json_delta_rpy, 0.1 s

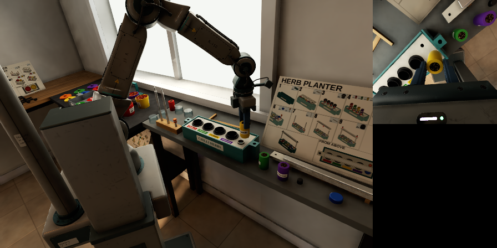R 66 -480 163, 0 -1 -100, -99 14 0, 35. Base. Camera -617 -125 624, 85 -17 -50, -27 -95 -14

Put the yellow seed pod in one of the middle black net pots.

{"arm": {"position": {"x": 22.3, "y": 10.3, "z": 1.0}, "grip": 0.23}}
